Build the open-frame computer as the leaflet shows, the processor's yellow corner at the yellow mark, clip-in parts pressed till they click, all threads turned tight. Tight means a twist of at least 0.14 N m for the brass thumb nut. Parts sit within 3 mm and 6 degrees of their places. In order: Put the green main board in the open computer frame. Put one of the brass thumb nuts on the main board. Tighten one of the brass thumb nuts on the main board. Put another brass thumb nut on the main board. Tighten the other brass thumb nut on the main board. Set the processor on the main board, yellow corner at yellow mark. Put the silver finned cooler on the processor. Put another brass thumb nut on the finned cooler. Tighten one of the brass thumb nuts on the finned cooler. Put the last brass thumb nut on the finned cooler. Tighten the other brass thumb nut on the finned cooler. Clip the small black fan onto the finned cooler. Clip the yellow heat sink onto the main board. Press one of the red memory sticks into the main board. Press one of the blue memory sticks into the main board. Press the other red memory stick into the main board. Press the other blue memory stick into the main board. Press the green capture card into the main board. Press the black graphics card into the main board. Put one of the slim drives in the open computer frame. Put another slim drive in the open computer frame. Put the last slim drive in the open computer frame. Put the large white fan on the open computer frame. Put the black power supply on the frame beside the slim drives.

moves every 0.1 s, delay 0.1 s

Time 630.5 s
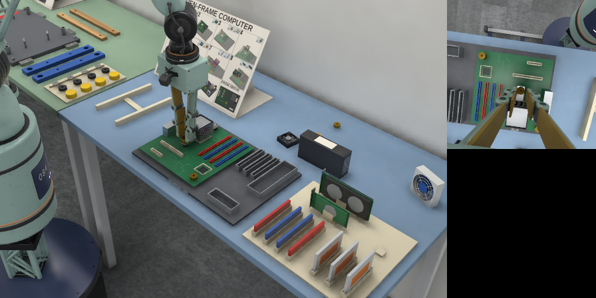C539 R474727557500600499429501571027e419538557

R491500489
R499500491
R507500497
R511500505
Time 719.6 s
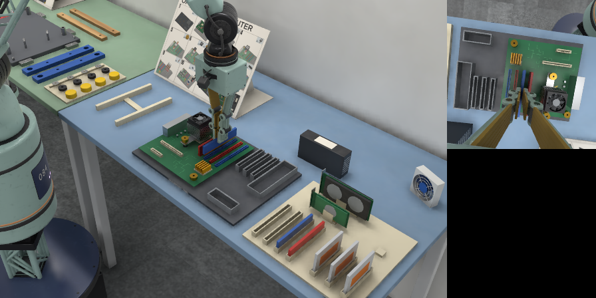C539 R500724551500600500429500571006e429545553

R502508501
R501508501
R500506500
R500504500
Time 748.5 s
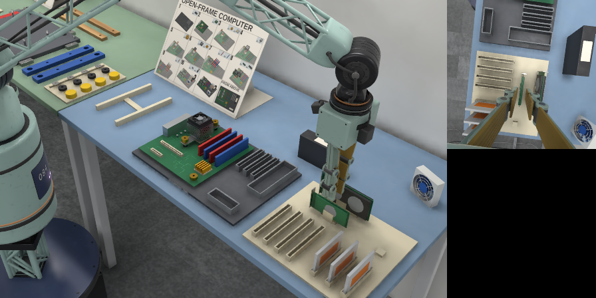C539 R569716483499600501571500570024e465587515

hold
hold
hold
hold
hold
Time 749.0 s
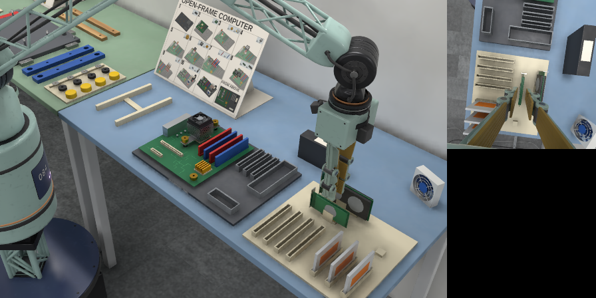C539 R569715484500600500571500570024e464586516

R501503500
R501508499
R501515499
R501520499
R501521500
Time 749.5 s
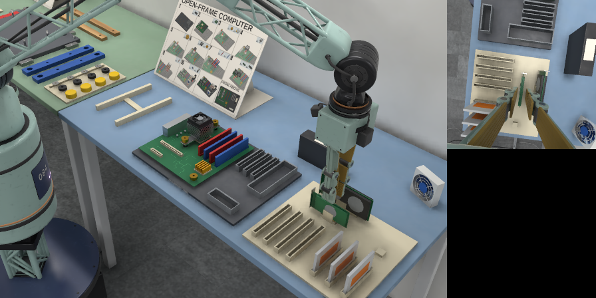C539 R569719483500600500571500570024e465588515

R500520500
R499514500
R500507500
R500501500
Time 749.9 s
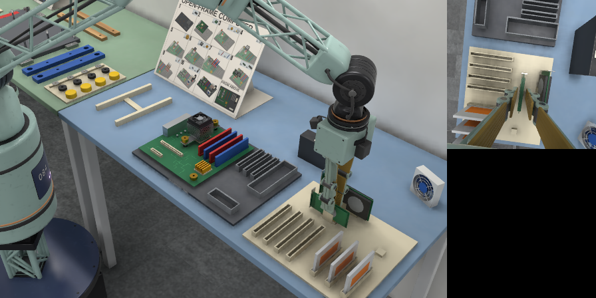C539 R569727483500600500571500570024e467591515

R500500500
R500500500500500500476
R500500500
hold
hold
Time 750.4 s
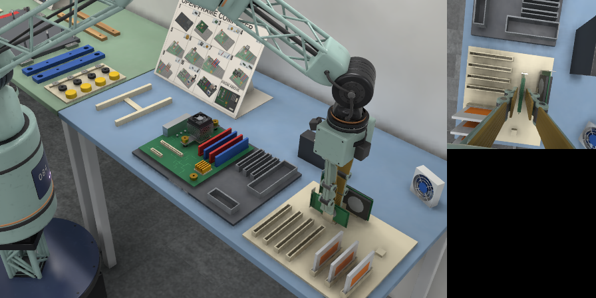C539 R569727483500600500571500570024e467591515

hold
hold
hold
hold
R500496500
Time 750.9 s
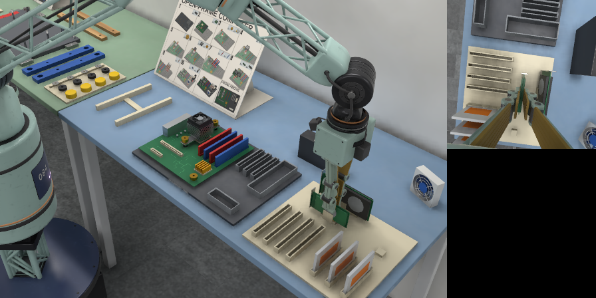C539 R569727483500600500571500570009e467591515

R500491500
R500483500
R499477500
R496472502
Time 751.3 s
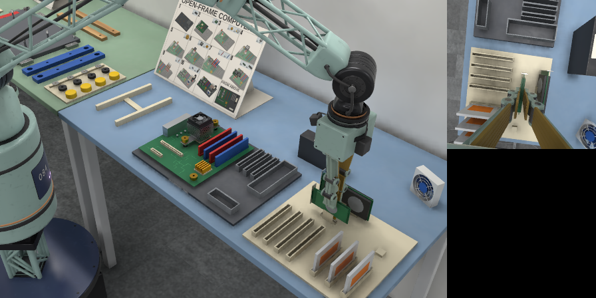C539 R569722483500600500571500570009e466589515

R492472505
R481478511
R470486516
R459494522
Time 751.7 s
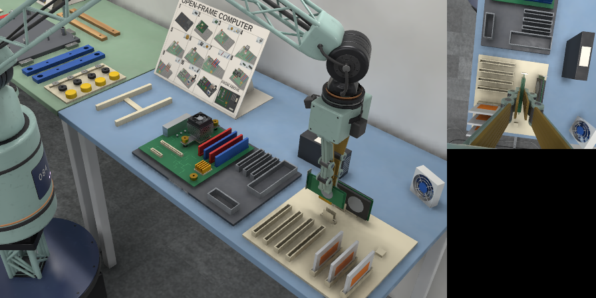C539 R563713486501600500571500570009e461581517

R452498526
R449501528
R448501528
R448502528
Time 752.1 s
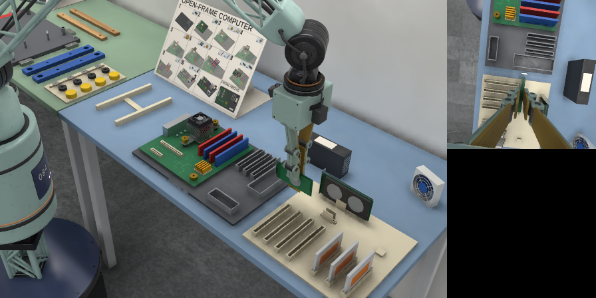C539 R544712497502600499571499570009e448565523

R448502528
R449502528
R449502528
R448502528
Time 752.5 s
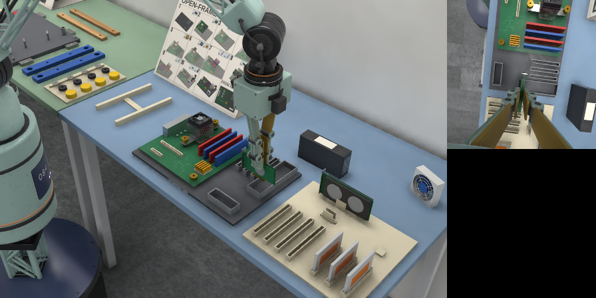C539 R522713508502600499571499570009e436552530

R448502529
R448502528
R449502528
R449502528
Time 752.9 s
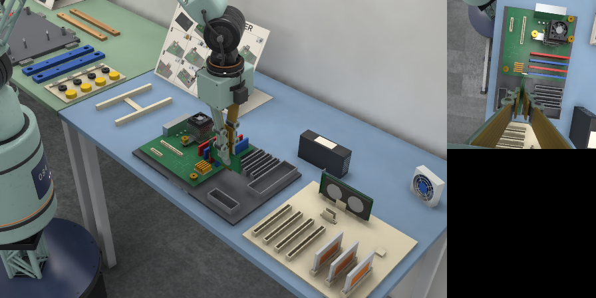C539 R501714520502600499571499570009e424542536

R449503528
R449503528
R449503528
R449504528
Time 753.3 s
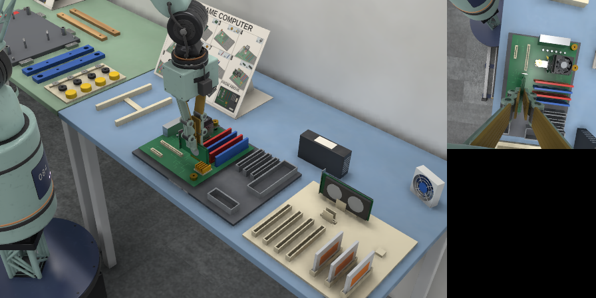C539 R479716532502600499571499570009e412535543

R450505527
R455506525
R462506521502499502500
R473505515
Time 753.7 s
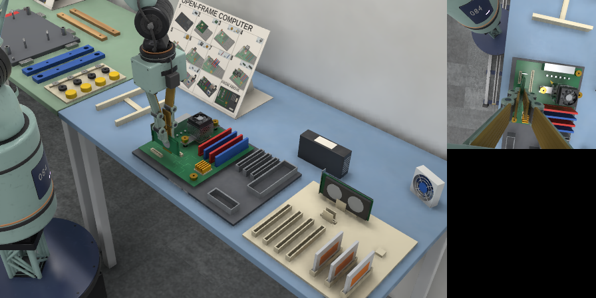C539 R458718544502600499571499571009e401529549

R484503509
R494501504501500502500
hold
hold
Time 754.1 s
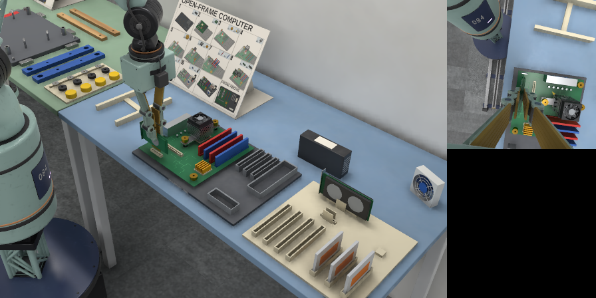C539 R453719546500600500570500571009e400529550

hold
hold
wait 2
R500501500
R500503500
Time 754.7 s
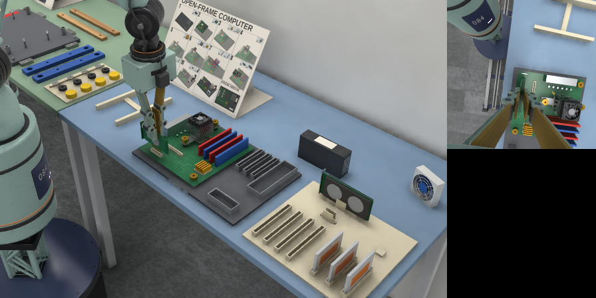C539 R453719546500600500571500571009e401529550

R500505500
R500506500
R500507500
R500507500
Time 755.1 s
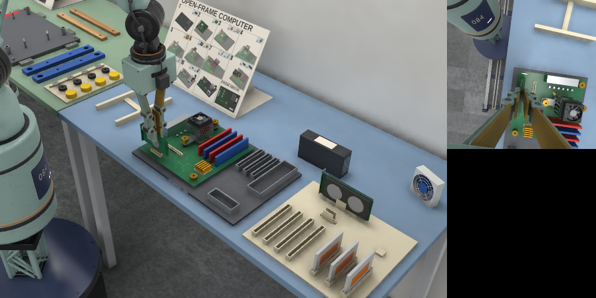C539 R453721546500600500571500571009e403530550

R500506500
R500505500
hold
hold
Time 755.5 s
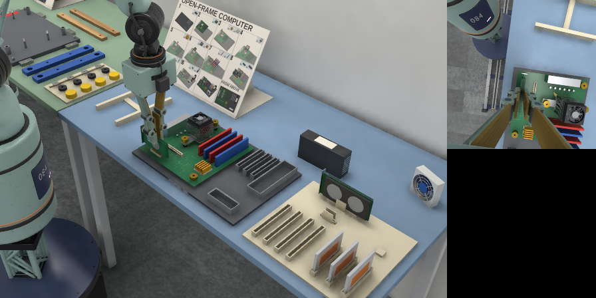C539 R453723546500600500570500571009e404531550

hold
R500506500
R500508500
R500510500
R500510500
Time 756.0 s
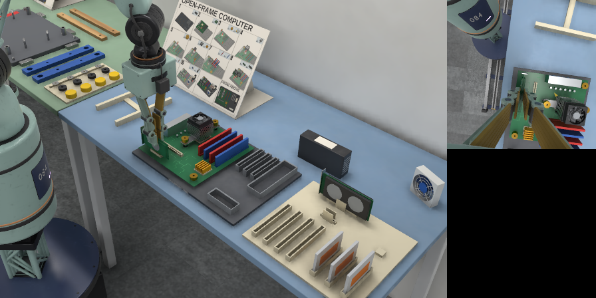C539 R453724546500600500571500571009e405531550

R500510500
hold
hold
R500505500
R500502500
R500500500
R500499500
R500498500
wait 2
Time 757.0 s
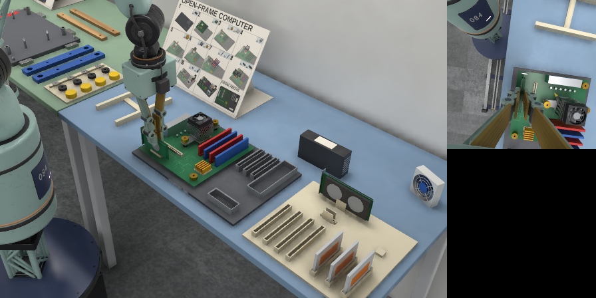C539 R453724546500600500571500571009e405531550

hold
hold
R500499500
R500500500500500500511
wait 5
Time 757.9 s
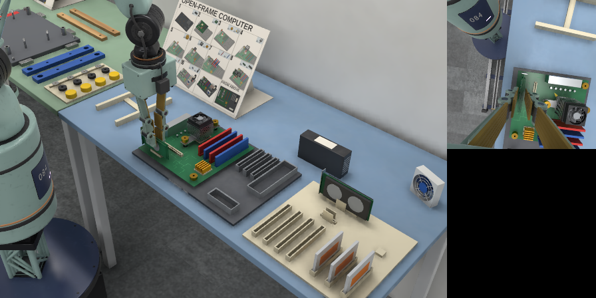C539 R453724546500600500571500571020e405531550

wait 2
R500497500
R500492500
R499485500
R500479500
R505475498
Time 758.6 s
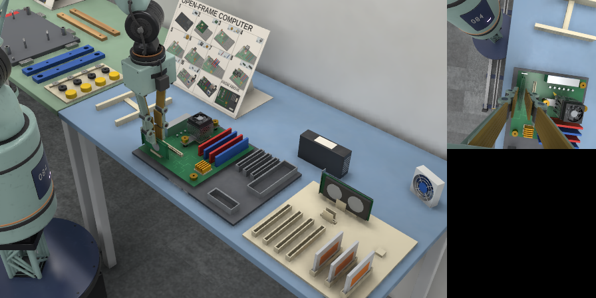C539 R453720546500600500571500571020e402529550

R511475495
R522482491
R532489487500500501510
R542497482
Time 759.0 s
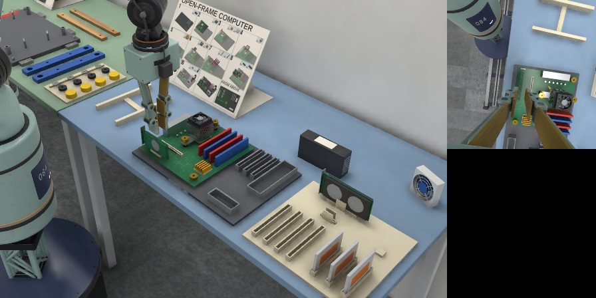C539 R458710544501600500570499571020e394526550

R548500479
R552502479
R552502479
R551502478499500498500
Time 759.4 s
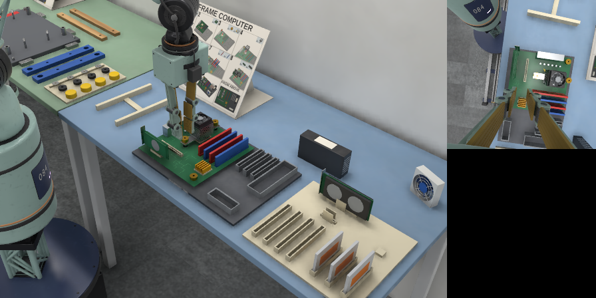C539 R477709536498600501571501571030e406532545

R551502478
R550501479
R551501479
R551501479
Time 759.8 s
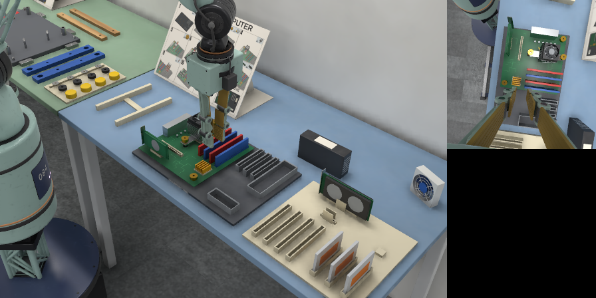C539 R498710528498600501571501571030e419539541

R551502478
R551502478
R551502478
R551502479
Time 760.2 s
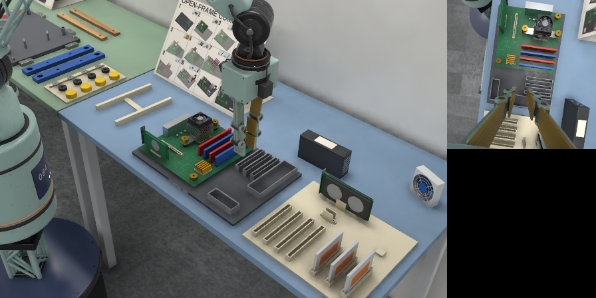C539 R519710519498600501570501571030e432548536

R551502479
R551502479
R551502479499501498500
R551502479
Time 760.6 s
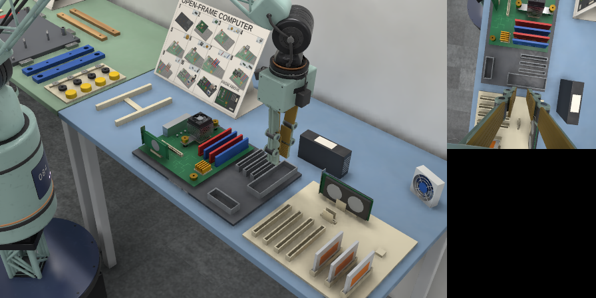C539 R540710510498600501570501571030e445560531

R551503479
R551503479
R551503479
R547503481
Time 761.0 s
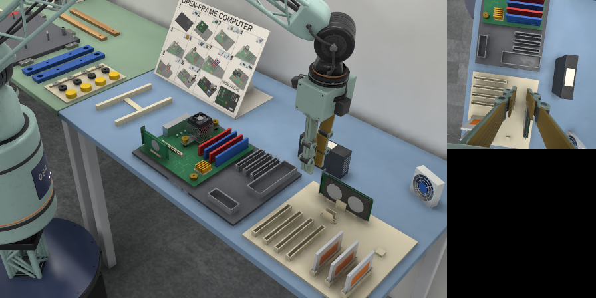C539 R561710502498600501571501570030e459575526

R540502484
R529502489
R519501493
R509502496
